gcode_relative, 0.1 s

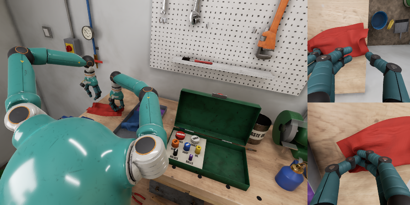R 536 140 22, 0 6 -100, 0 100 6, 0, tips 0 -3 142, 12 4 144, -12 2 144. L 521 298 95, 1 3 -100, 15 99 3, 30, tips 0 24 146, 12 -23 147, -12 -23 147. Base. Camera -239 -321 665, 81 22 -55, 29 -95 5

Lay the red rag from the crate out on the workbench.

T1 G91 G1 X-0.1 Y0.6 Z7.1
T2 G91 G1 X0.0 Y0.0 Z0.0 A0.0 B0.0 C0.0 S29.7
